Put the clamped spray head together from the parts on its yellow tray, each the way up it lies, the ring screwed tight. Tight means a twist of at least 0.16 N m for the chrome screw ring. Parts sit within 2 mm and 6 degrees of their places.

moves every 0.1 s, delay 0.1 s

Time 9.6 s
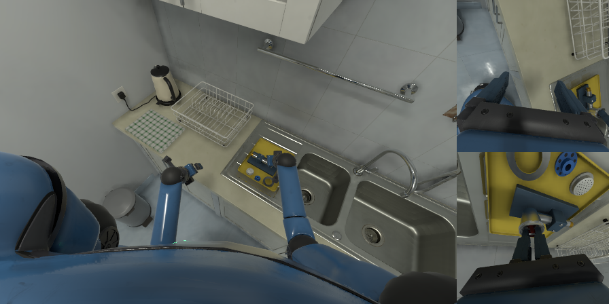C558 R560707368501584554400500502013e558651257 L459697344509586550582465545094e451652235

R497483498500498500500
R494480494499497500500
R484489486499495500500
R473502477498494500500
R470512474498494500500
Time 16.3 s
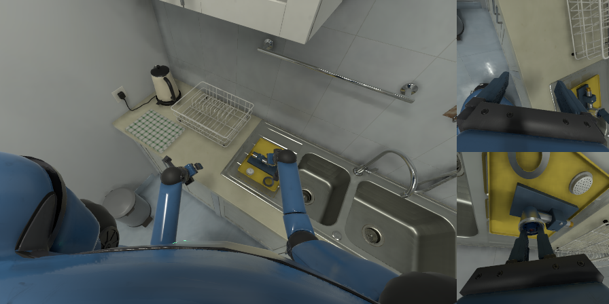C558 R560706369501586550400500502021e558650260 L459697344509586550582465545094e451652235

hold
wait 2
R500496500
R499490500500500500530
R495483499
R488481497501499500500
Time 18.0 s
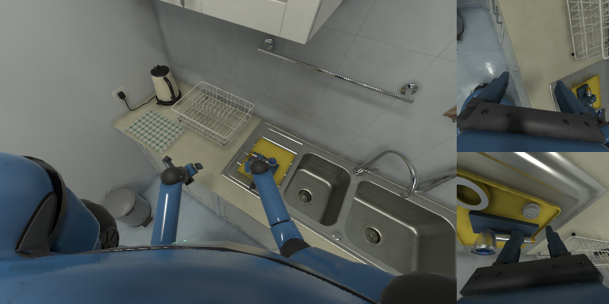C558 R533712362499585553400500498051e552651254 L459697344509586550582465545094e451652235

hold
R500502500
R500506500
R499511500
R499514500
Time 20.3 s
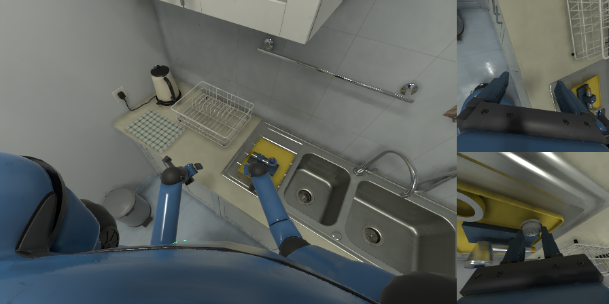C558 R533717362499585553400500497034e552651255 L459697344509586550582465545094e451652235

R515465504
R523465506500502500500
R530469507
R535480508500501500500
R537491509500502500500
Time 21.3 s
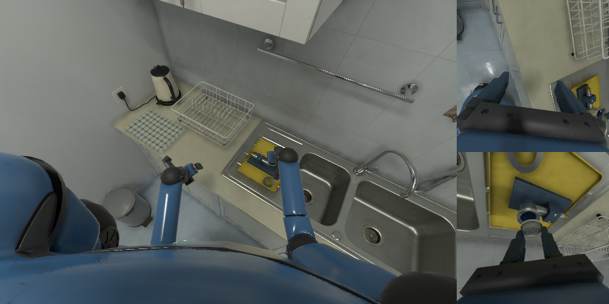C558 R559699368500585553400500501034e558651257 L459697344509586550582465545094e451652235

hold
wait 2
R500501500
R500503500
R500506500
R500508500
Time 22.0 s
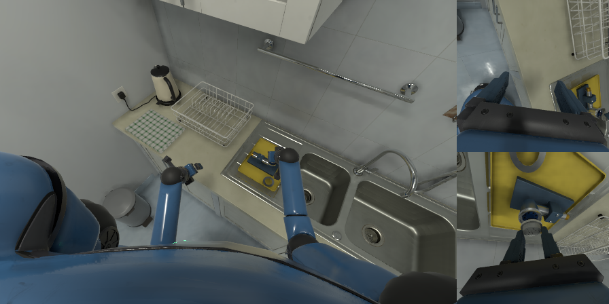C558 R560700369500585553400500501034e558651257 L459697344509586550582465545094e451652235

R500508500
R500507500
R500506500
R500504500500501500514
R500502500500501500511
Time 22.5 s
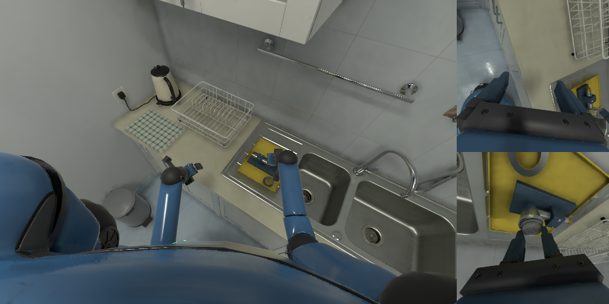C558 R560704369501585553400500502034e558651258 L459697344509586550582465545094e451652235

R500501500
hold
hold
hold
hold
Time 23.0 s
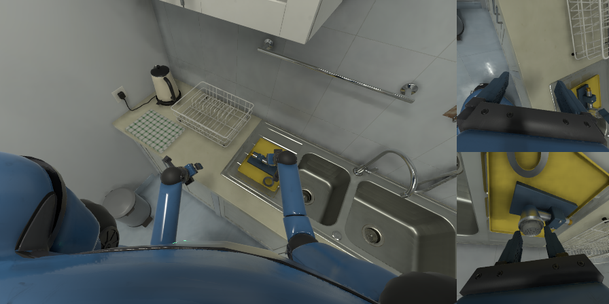C558 R560705369501585553400500502045e558651258 L459697344509586550582465545094e451652235

hold
R500495499
R500490499499500500520
R500488496494504501500
R499489492489509503500
R498497487487511503500
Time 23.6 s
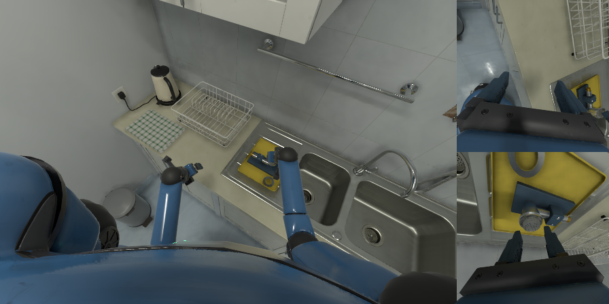C558 R560700367502589545400498509045e558650260 L459697344509586550582465545094e451652235

R497506482487512503500
R496513478487512503500
R496517475487511503500
R495518473487511504500
R495519473487511504500
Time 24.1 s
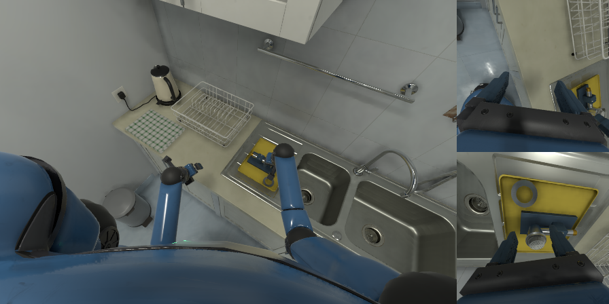C558 R558707354504598521405497531065e557649262 L459697344509586550582465545094e451652235

R495518475487511503500
R495515478488511503500
R496511484490508503500
R498507491493505502500
R499502496497503501500
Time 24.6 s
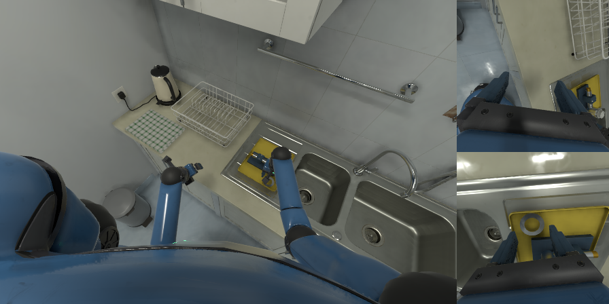C558 R556715344501600502412500547065e557649263 L459697344509586550582465545094e451652235

hold
hold
hold
R500503500
R500507500
R500511500
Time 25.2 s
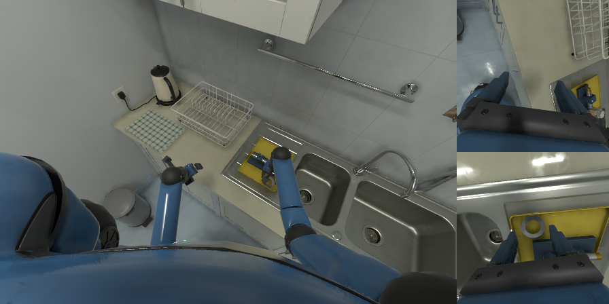C558 R555715344500600500412500548065e557649264 L459697344509586550582465545094e451652235

R500514500
R500516499
R500515499
R500510500
R500507500500500500488
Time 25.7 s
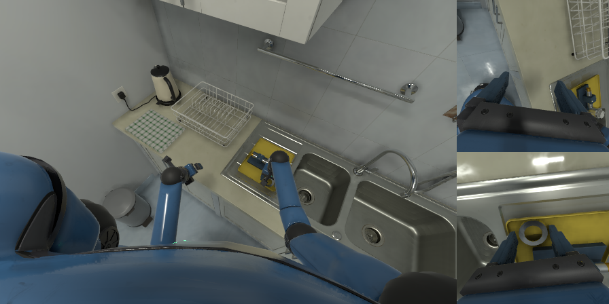C558 R555724343500600500412500548065e557648265 L459697344509586550582465545094e451652235

R500504500
hold
R500500500
hold
hold
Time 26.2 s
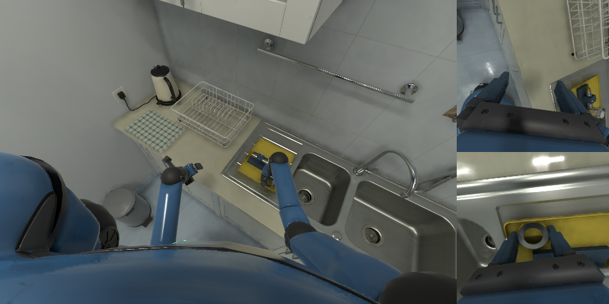C558 R555725344500600500412500548058e557648266 L459697344509586550582465545094e451652235

hold
R500500500500500500495
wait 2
R500496500
R500491500500499500500
R500483502500497500500
R501475504500494500500
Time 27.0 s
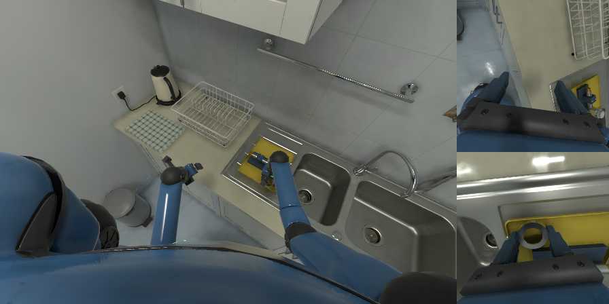C558 R555721344500600500411500546057e557648265 L459697344509586550582465545094e451652235

R502468507499489500500
R502464511499485500500
R503466515500484500500
R504471518500484500500
R505478524500483500500
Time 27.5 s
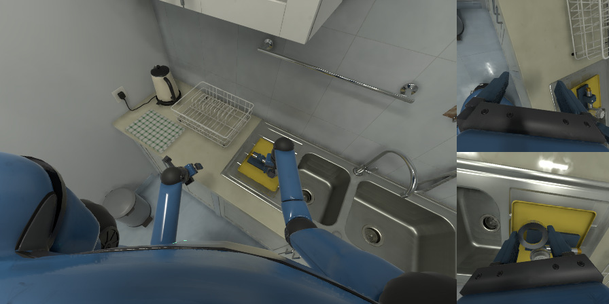C558 R557703351500600500402500521057e557646271 L459697344509586550582465545094e451652235

R506485528500483500500
R506493528500486500500
R505498526500489500500
R504500518500492500500
R502500511501495500500
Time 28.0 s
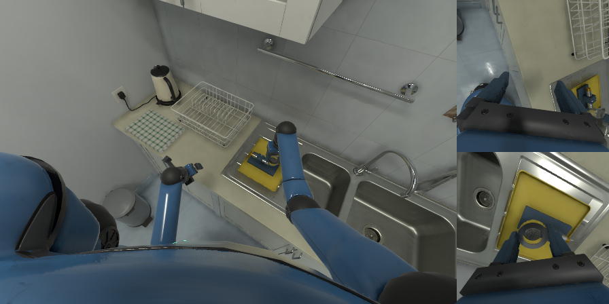C558 R560700364500600499400500496057e558638285 L459697344509586550582465545094e451652235

R501500504
hold
hold
hold
R500502501
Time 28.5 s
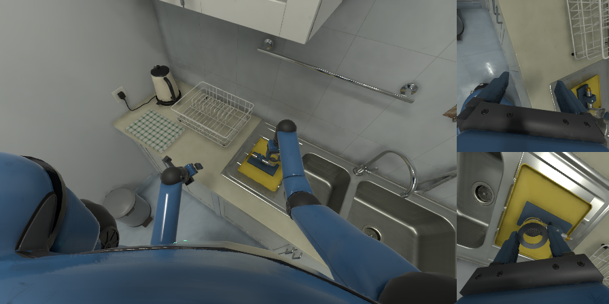C558 R560700366500600500400500494057e559637286 L459697344509586550582465545094e451652235

R500504501
R500507500
R500509499
R500509499
R500508500
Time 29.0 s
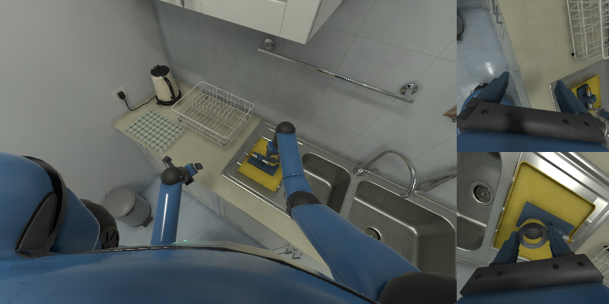C558 R560704366500600500400500495057e559637286 L459697344509586550582465545094e451652235

R500507500
R500507500
R500506500
R500504500500504500500
R500502500500523500500
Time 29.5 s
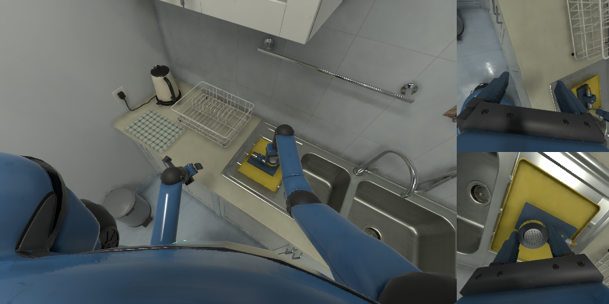C558 R560707366500600500400500495058e559637287 L459697344509586550582465545094e451652235

R500501500500543500500
R500501500500552500500
R500501500500554500500
R500501500500553500500
R500501500500553500500
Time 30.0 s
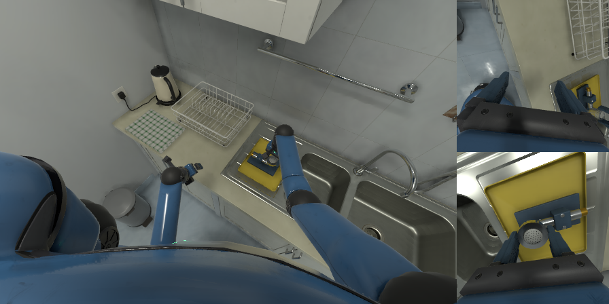C558 R560707366500600500431500573057e559636287 L459697344509586550582465545094e451652235

R500501500500554500500
R500501500500554500500
R500501500500554500500
R500501500500554500500
R500501500500554500500
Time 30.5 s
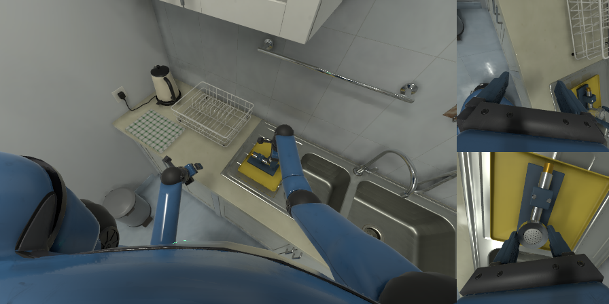C558 R560707366500600500527500596057e559636287 L459697344509586550582465545094e451652235

R500501500500554500500
R500501500500553500500
R500501500500549500514
R500501500500531500511
R500501500500511500500
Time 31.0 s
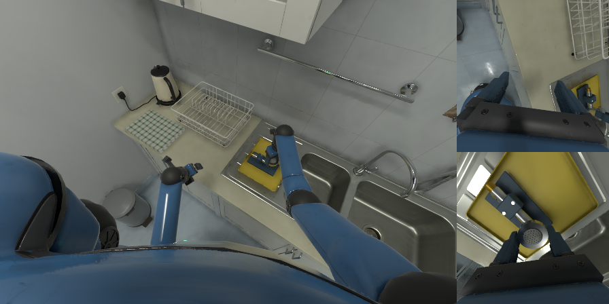C558 R560708366500600500595500530057e559636287 L459697344509586550582465545094e451652235

hold
hold
hold
R500500499500496500500
R500500499500477500500
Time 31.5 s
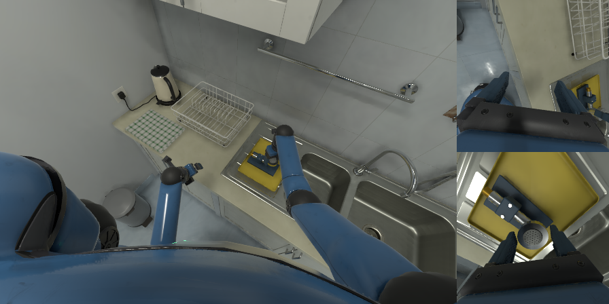C558 R560708366500600500596500530068e559636287 L459697344509586550582465545094e451652235

R500500500500456500500
R500499500500448500500
R500499500500447500500
R500500500500446500500
R500500500500446500500
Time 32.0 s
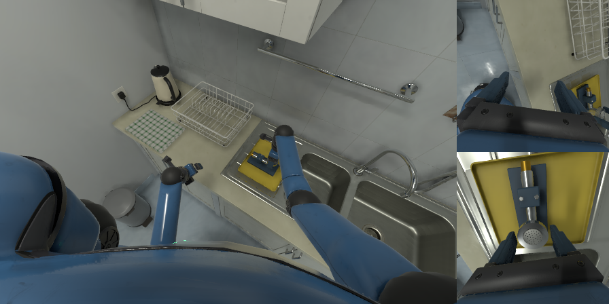C558 R560708366500600500530500595068e559637287 L459697344509586550582465545094e451652235

R500500500500447500500
R500500500500447500500
R500500500500446500500
R500499500500446500500
R500499499499446500500
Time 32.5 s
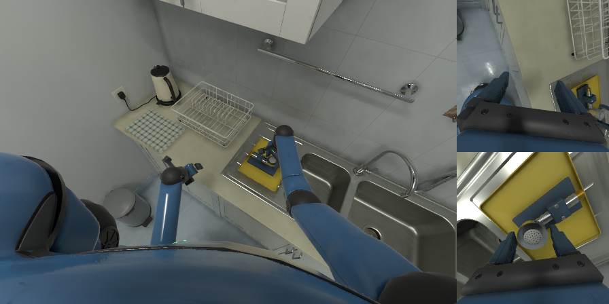C558 R560708366500600500434500575068e559637287 L459697344509586550582465545094e451652235

R500500499499446500500
R500500500500447500500
R500500500500447500500
R500500500500447500500
R500500500500446500500
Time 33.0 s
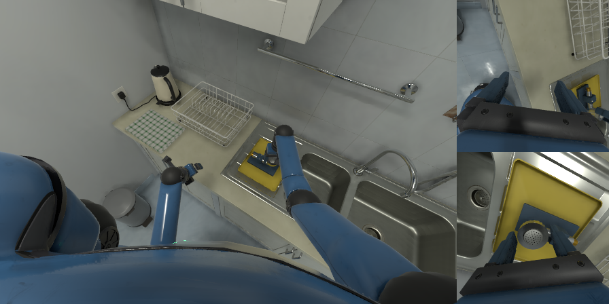C558 R560708366500600500400500491068e559636287 L459697344509586550582465545094e451652235

R500500500500446500500
R500500499500446500500
R500499499500447500500
R500499500500447500500
R500500500500446500500
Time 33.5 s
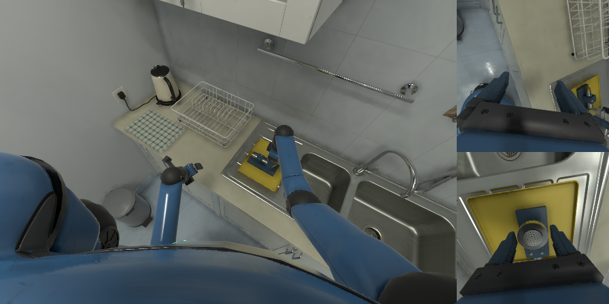C558 R560708366500600500456500410068e559637287 L459697344509586550582465545094e451652235

R500500500500446500500
R500500500500447500500
R500500500500447500500
R500500500500446500500
R500499500500449500485
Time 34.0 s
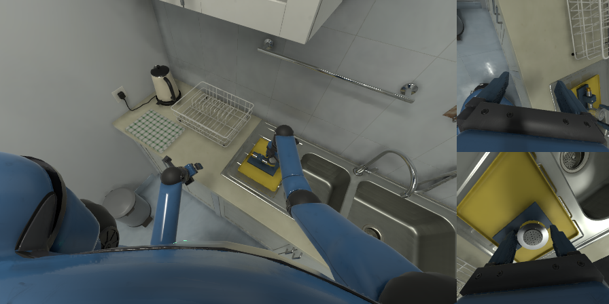C558 R560708366500600500555500417068e559636287 L459697344509586550582465545094e451652235

R500499500500466500500
R500500500500484500500
hold
R500500500500499500500
hold
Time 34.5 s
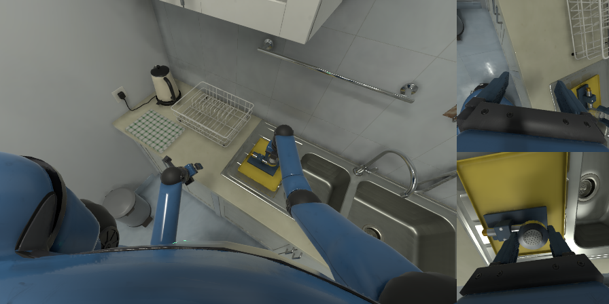C558 R560708366500600500586500448058e559636287 L459697344509586550582465545094e451652235

R500500500500500500494
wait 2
R500500500500522500500
R500500500501543500500
R500500500501549500500
R500500500500550500500
R500500500500551500500
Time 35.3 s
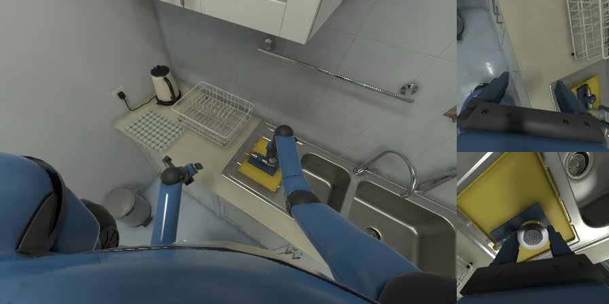C558 R560708366500600500540500408058e559636287 L459697344509586550582465545094e451652235

R500500500500551500500
R500500500500550500500
R500500500500550500500
R500500500500550500500
R500500500500551500500
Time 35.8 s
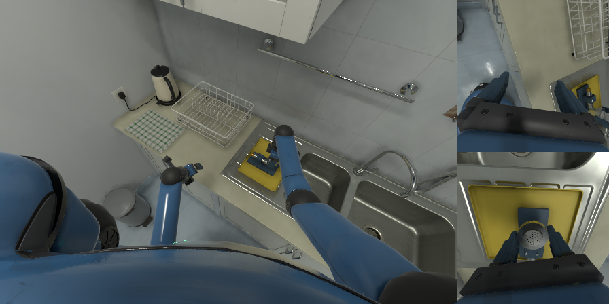C558 R560708366500600500447500415058e559636287 L459697344509586550582465545094e451652235

R500500500500550500500
R500500500500550500500
R500500500500551500500
R500500500500550500500
R500500500500550500500
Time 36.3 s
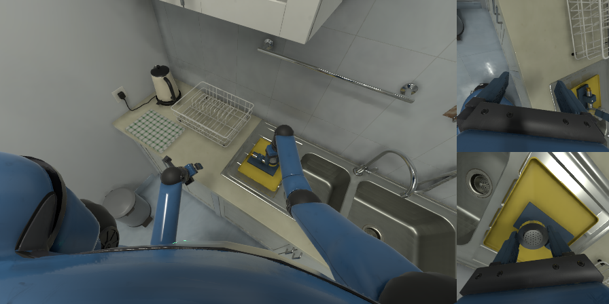C558 R560708366500600500400500497058e559636287 L459697344509586550582465545094e451652235

R500500500500551500500
R500500500500550500500
R500500500500550499500
R500500500500550499500
R500500500500550500500
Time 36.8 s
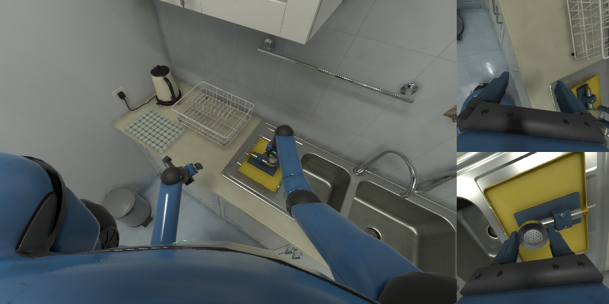C558 R560708366500600500433500574058e559636287 L459697344509586550582465545094e451652235

R500500500500551500500
R500500500500551500500
R500500500500550500500
R500500500500550500500
R500500500500551500500
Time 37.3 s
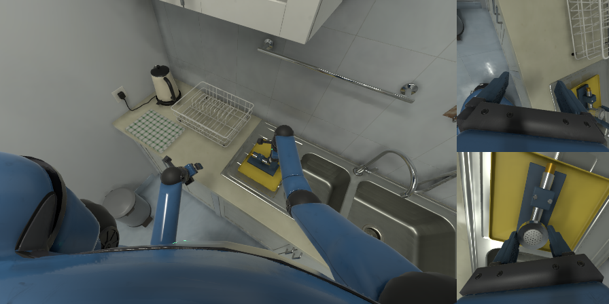C558 R560708366500600500524500597058e559636287 L459697344509586550582465545094e451652235

R500500500500551500500
R500500500500550500500
R500500500500546500515
R500500500500529500511
R500500500500510500500
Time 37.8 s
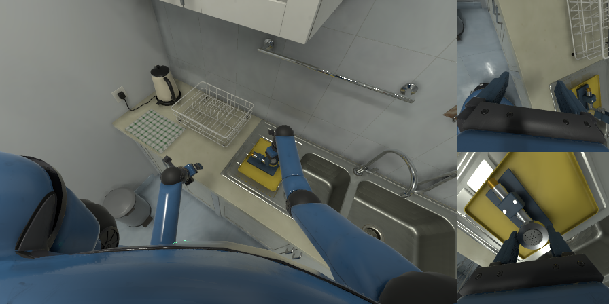C558 R560708366500600500593500537058e559636287 L459697344509586550582465545094e451652235

hold
hold
hold
R500500499500496500500
R500500499500477500500
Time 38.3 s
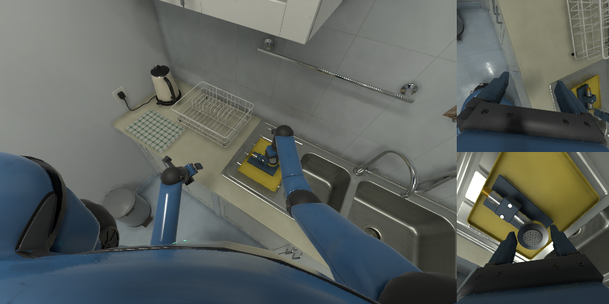C558 R560708366500600500595500530069e559636287 L459697344509586550582465545094e451652235

R500500500500457500500
R500499500500448500500
R500499500500446500500
R500500500500446500500
R500500500500446500500
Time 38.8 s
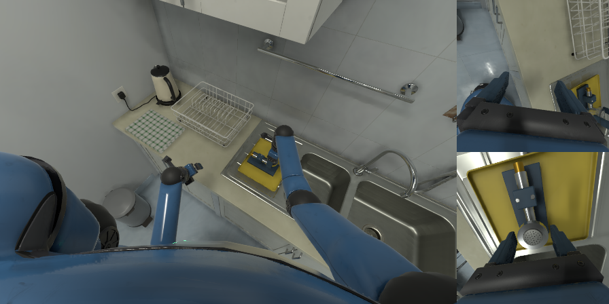C558 R560708366500600500549500587069e559636287 L459697344509586550582465545094e451652235

R500500500500447500500
R500500499500447500500
R500499499500446500500
R500499500500446500500
R500500500499447500500
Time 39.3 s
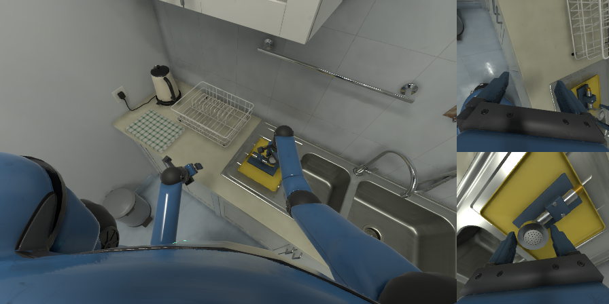C558 R560708366500600500450500587069e559637287 L459697344509586550582465545094e451652235

R500500500499447500500
R500500500500446500500
R500499500500446500500
R500499500500447500500
R500500500500447500500
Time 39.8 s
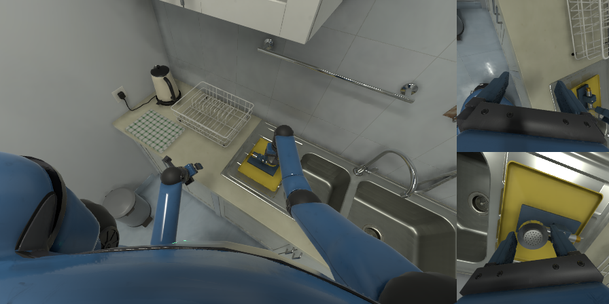C558 R560708366500600500400500501069e559636287 L459697344509586550582465545094e451652235

R500500499500446500500
R500500500500446500500
R500500500500447500500
R500500500500447500500
R500500500500446500500
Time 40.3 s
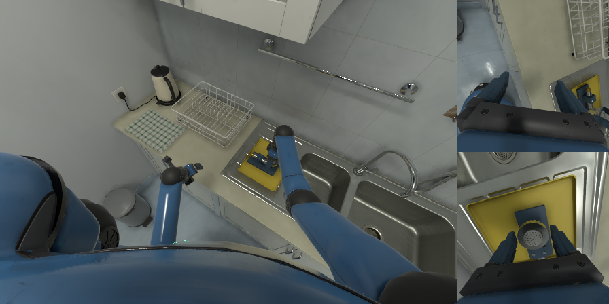C558 R560708366500600500448500415069e559636287 L459697344509586550582465545094e451652235

R500499500500446500500
R500499500500446500500
R500500499500447500500
R500500499500447500500
R500500500500449500485
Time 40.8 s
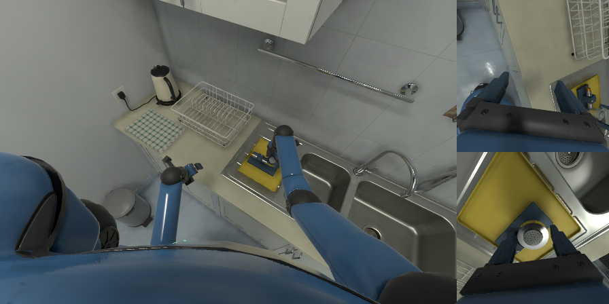C558 R560708366500600500555500417069e559636287 L459697344509586550582465545094e451652235

R500500500500466500500
R500499500500484500500
hold
R500499500500499500500
hold
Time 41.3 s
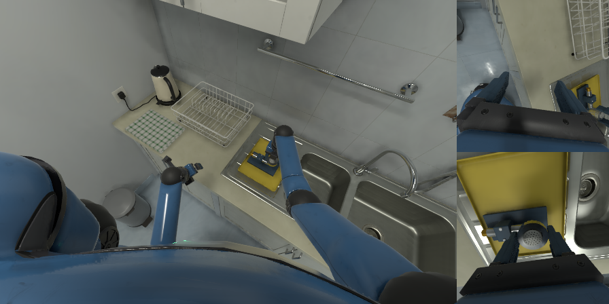C558 R560708366500600500585500448058e558636287 L459697344509586550582465545094e451652235

R500499500500500500495
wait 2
R500499500500522500500
R500499500500543500500
R500499500500550500500
R500499500500550500500
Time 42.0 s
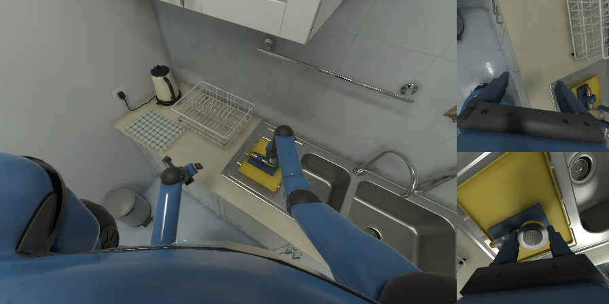C558 R560708366500600500548500413058e559636287 L459697344509586550582465545094e451652235

R500499500500550500500
R500499500500550500500
R500499500500551500500
R500499500500551500500
R500499500500550499500
